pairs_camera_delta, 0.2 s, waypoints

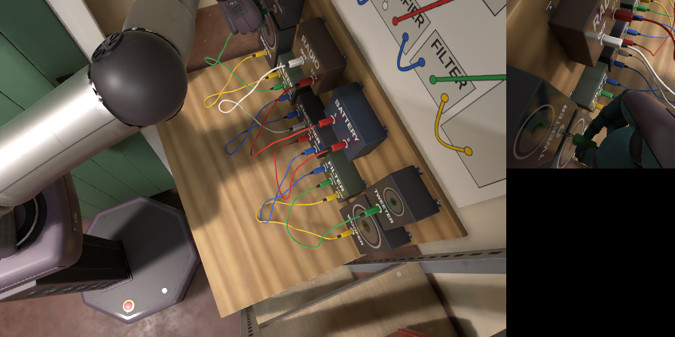R 15 -371 758, 27 -40 87, 42 87 27, 1, tips 18 35 125, 16 59 125, 7 45 63, -10 43 56, -22 42 51. Base. Camera 892, 4 -30 -95

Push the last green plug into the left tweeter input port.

position x=+1 y=+0 z=-1 grip=-1 thumb thumb_x=-1 thumb_y=+8 thumb_z=-3 index index_x=+1 index_y=-8 index_z=-3 middle middle_x=+0 middle_y=+0 middle_z=+0 ring ring_x=+0 ring_y=-1 ring_z=+0 little little_x=+1 little_y=-2 little_z=+2 | base forward=+0 left=+0 turn_left=+0.0
